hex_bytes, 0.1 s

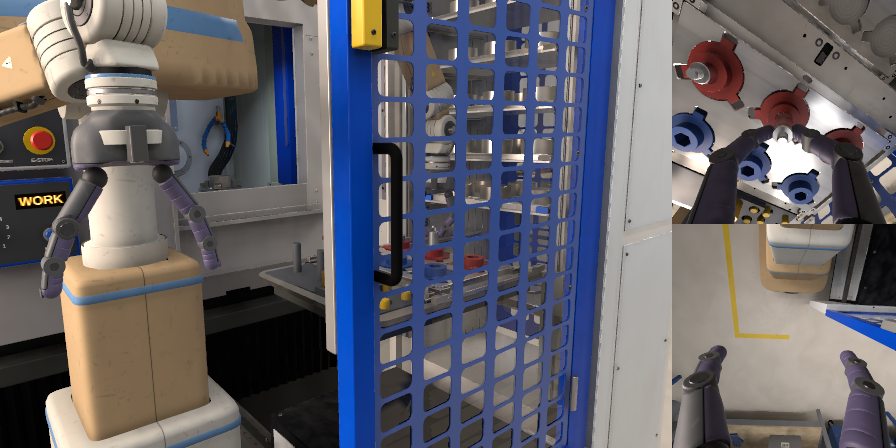R -192 120 471, 0 100 0, 81 0 59, 126, tips 0 -74 146, 0 74 147. L 227 227 1171, -3 100 0, 95 3 -32, 16, tips 0 16 145, 0 -17 146. Base. Camera 304, 0 17 99, 100 2 0

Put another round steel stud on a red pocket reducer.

800800800800800800000800800800800800800800800800800800800FBF800800800800800800800800800
